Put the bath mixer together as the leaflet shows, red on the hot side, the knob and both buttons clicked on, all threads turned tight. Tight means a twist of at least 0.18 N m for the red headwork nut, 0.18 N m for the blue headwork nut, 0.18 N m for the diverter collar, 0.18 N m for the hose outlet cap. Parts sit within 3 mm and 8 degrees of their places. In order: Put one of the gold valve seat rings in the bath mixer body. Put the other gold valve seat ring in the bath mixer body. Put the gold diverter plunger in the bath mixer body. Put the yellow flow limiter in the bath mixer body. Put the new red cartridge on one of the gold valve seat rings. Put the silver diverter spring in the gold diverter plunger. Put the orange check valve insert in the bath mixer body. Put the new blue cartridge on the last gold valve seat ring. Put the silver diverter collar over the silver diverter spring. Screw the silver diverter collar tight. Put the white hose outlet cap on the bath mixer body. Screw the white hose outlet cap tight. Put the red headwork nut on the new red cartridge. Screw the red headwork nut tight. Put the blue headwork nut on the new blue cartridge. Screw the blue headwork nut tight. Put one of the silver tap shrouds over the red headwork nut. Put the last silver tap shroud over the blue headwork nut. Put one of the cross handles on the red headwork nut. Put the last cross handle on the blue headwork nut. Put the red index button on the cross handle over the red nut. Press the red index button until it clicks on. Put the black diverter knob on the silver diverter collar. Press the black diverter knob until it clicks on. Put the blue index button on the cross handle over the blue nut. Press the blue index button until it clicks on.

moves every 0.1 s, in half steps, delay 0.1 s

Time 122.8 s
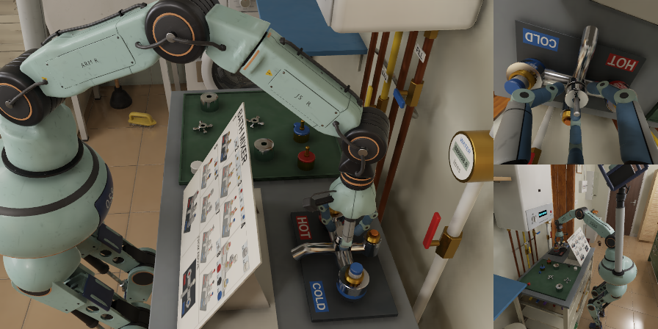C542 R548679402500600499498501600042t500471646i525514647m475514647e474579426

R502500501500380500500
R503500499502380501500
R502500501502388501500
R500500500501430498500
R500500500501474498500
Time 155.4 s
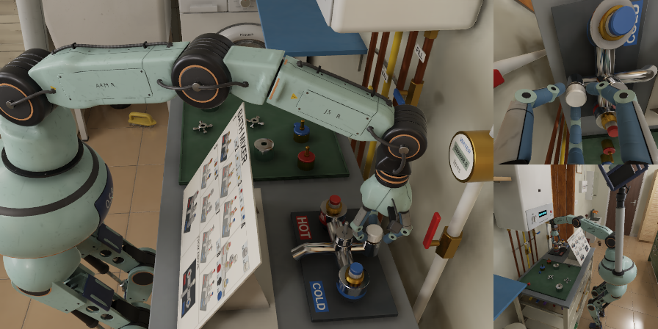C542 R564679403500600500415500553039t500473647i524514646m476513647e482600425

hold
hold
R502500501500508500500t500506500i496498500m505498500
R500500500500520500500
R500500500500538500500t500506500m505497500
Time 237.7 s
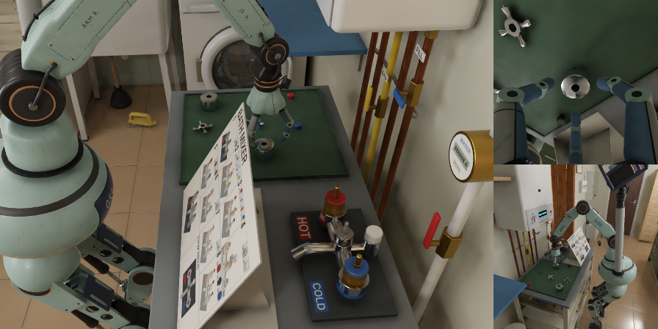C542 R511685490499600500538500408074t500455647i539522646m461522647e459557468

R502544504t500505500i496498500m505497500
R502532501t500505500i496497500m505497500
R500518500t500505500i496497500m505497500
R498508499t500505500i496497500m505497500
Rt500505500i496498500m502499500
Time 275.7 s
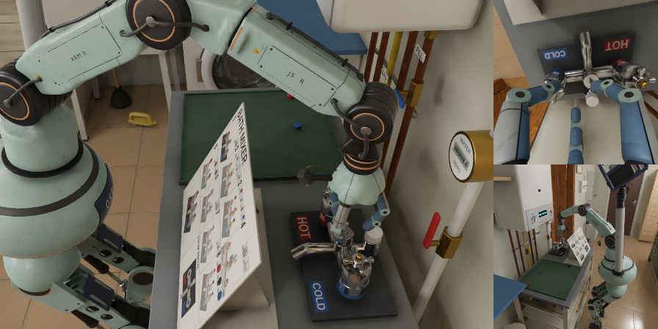C542 R544662399503600501551498586053t500465647i530517647m470517647e467567426

R457498602501456498500
R462504602501454498500
R465516602503456499500
R469534595503462499500
R476554588501466498500
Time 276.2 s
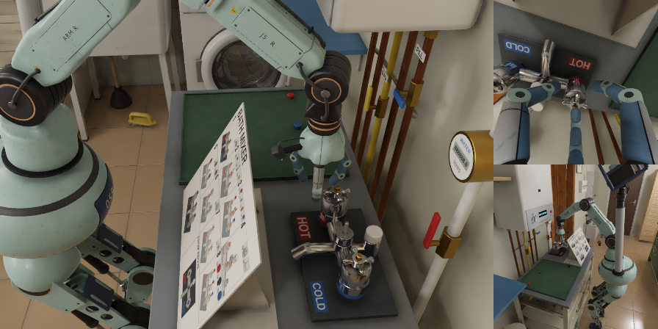C542 R535664424504600502516497599053t500465647i530517647m470517647e460557436

R479558587501476498500
R480550593501490498500
R482536601
R487520605
R489514609
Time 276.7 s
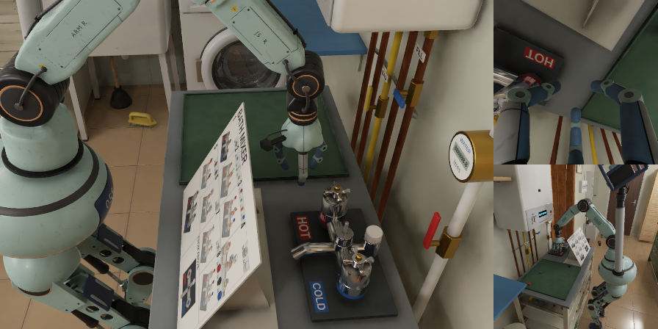C542 R529677453505600503502497600053t500465647i530517647m470517647e461557449

R492512608
R495512610
R498512610
R502512608
R505514610
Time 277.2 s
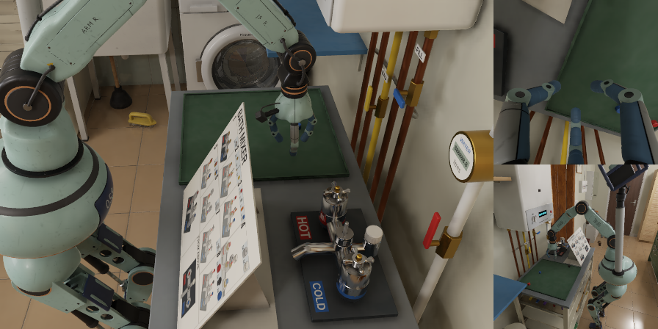C542 R528680480505600503502497600053t500465647i530517647m470517647e462559460

R508514609
R508512609
R509512608
R512512607
R512512607
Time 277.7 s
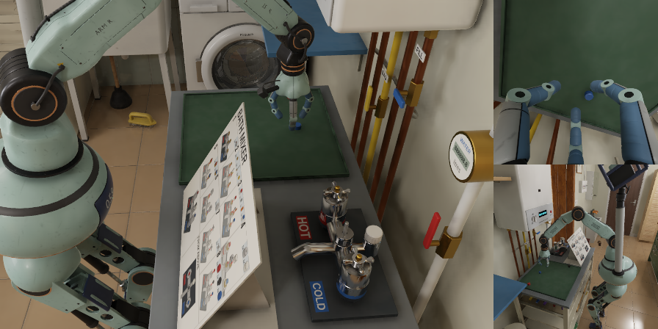C542 R530683510505600503502497600053t500465647i530517647m470517647e465568475

R511514609
R511514609
R512512607
R511512609
R511514609
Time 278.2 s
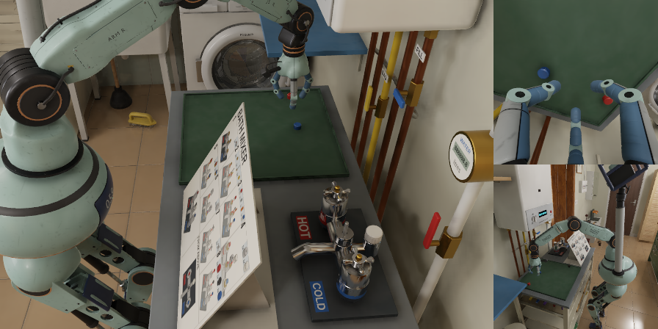C542 R533686540504600503502497600053t500465647i530517647m470517647e467584491

R508512598
R506510577
R504506551
R503502521
hold
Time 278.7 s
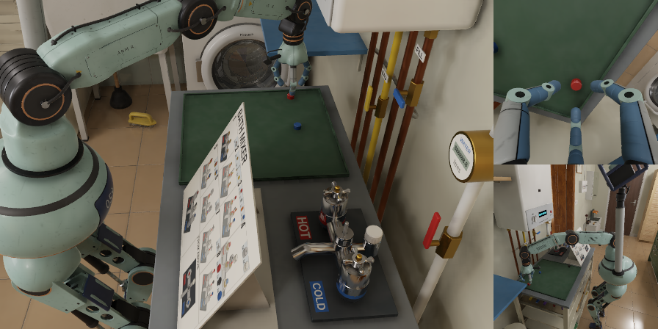C542 R535689560504600504502496600053t500465647i530517647m470517647e466608504

hold
hold
R500520500499500502500t500506500i496498500m505497500
R498540499
R497542498t500506500i496498500m505497500
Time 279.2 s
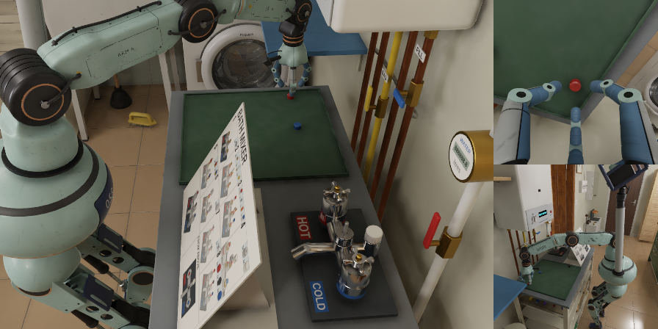C542 R535692560504600503502497600048t500468647i528516647m472516647e467609504

R499530497t500506500i496498500m506497500
R501518498t500505500i496498500m505497500
R500508500t500506500i496498500m506497499
Rt500506500i496497500m506497499
Rt500506500i496497500m505497500
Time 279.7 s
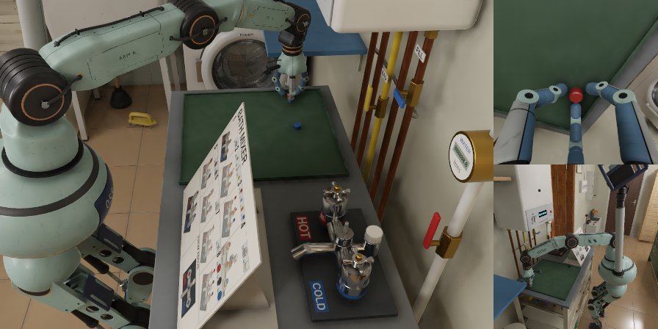C542 R534698560504600503502497600030t500478647i522513647m481511647e467613504

Rt500506500i496497500m504497500
Rt500506500i496498500m504497500
Rt500506500i495498500m505497500
Rt500501500i495498500m501500500
Rt500503498i497498498m504498498
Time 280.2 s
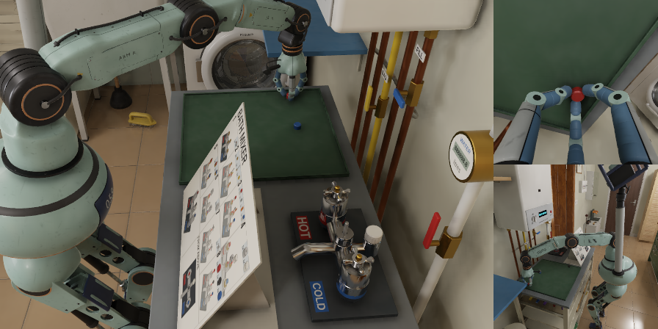C542 R534697560504600503502497600019t500485648i517510647m485509648e467613504

Rt500508496i491494495m510494494
Rt500511495i489493494m513492493
hold
Rt500509496m512493494
Ri488493494
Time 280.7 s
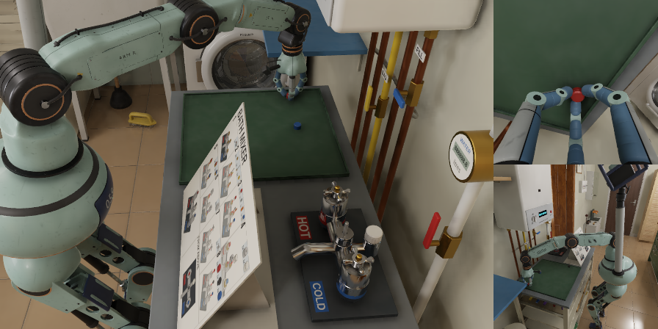C542 R534698560504600503502497600016t500486647i517509646m486508646e467613504

R501484496t500509495m512493493
R502464489t500510495m513493493
R501456462498502499500i487493493
R501464428497504501500
R499472405499506502500t500511495i486492492m514492492
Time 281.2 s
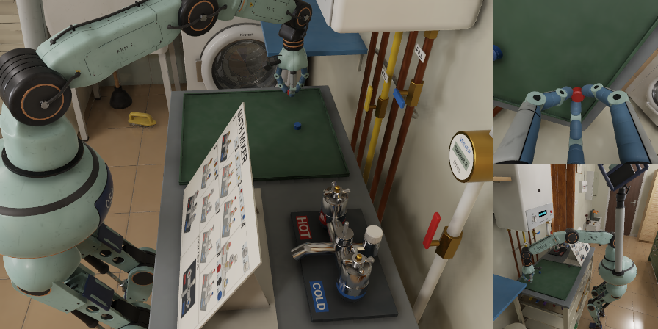C542 R535690551504600502504497600016t500486646i516509646m486508646e467599500

R497480394502508501500m515491491
R495484390500508500500t500512494i484491492m516491491
R493486389499508502500i485491492
R493486389499510502500
R494486392499510502500
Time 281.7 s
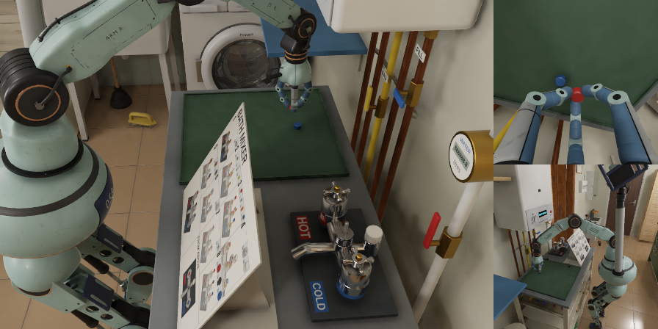C542 R533686522504600503511497599016t500486646i516509646m486508646e467577483

R493486389499510502500
R491486392498510499500
R492486391498512499500
R492486391499512502500
R494486392499512502500
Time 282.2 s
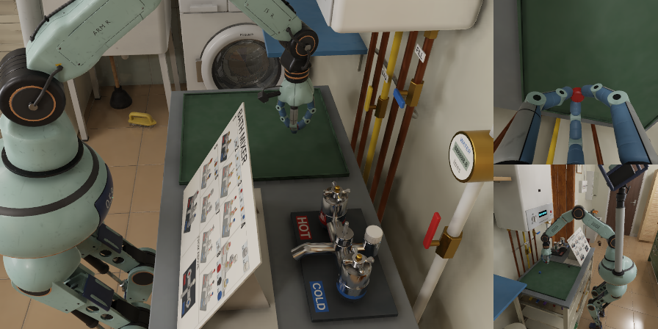C542 R531682495505600502521497598016t500486646i516509646m486508646e466567471

R495486390499510502500
R495486390499510502500
R497486391500512500500
R501486392498512499500
R503486393497510501500
